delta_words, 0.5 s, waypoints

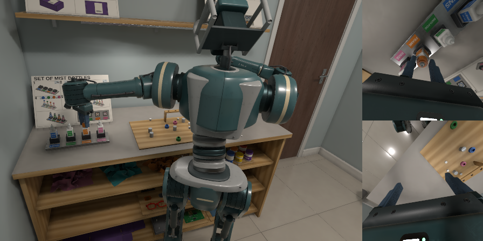R 229 407 1162, 0 100 0, -99 0 17, 110. L -462 565 1022, 0 100 0, -81 0 58, 34. Base. Camera 663, 3 44 90, 100 -8 0

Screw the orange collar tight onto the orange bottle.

R right 0 L right 0 ccw 60 B499500500
